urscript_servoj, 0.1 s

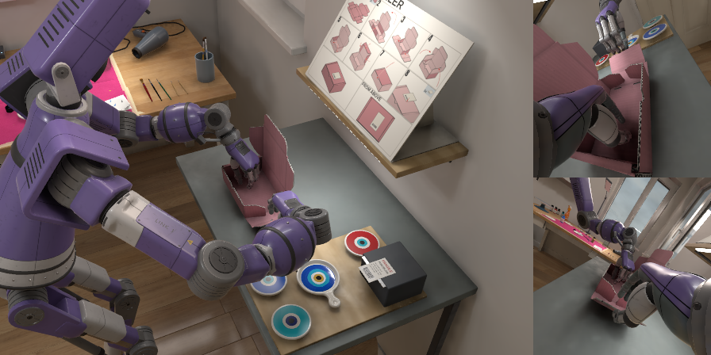R joints 73 48 -63 72 131 -65 -88, 502 -162 875, -2 42 -91, 8 90 42, 25, tips 16 29 123, 20 68 125, 4 69 125, -12 70 122. L joints 52 21 -31 90 53 -73 -35, 508 61 818, 0 -1 -100, -45 89 -1, 7, tips 15 -31 124, 15 -64 126, 7 -44 75, -10 -40 66. Torso joints 450. Base. Camera 45 -1029 1891, 33 67 -66, 90 -44 0
servoj([1.2802, 0.8437, -1.0941, 1.2562, 2.2938, -1.1312, -1.5276]) # right
rq_move(189) # right
set_thumb([0.016, 0.029, 0.123]) # right
set_index([0.020, 0.068, 0.125]) # right
set_middle([0.004, 0.069, 0.125]) # right
set_ring([-0.012, 0.070, 0.122]) # right
servoj([0.9021, 0.3630, -0.5329, 1.5737, 0.9182, -1.2740, -0.6022]) # left
rq_move(235) # left
set_thumb([0.015, -0.031, 0.124]) # left
set_index([0.015, -0.064, 0.126]) # left
set_middle([0.007, -0.044, 0.075]) # left
set_ring([-0.010, -0.040, 0.066]) # left
set_torso([0.450])
set_base([0.000, 0.000, 0.0000])

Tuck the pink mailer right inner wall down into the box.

servoj([1.2700, 0.7966, -1.1087, 1.2364, 2.2580, -1.0969, -1.5233]) # right
rq_move(199) # right
set_thumb([0.015, 0.029, 0.124]) # right
set_index([0.021, 0.068, 0.125]) # right
set_middle([0.004, 0.068, 0.124]) # right
set_ring([-0.012, 0.071, 0.122]) # right
servoj([0.8914, 0.3644, -0.5346, 1.5552, 0.9185, -1.2619, -0.6189]) # left
rq_move(197) # left
set_thumb([0.014, -0.019, 0.126]) # left
set_index([0.014, -0.068, 0.127]) # left
set_middle([0.007, -0.043, 0.074]) # left
set_base([0.000, 0.000, -0.0002])
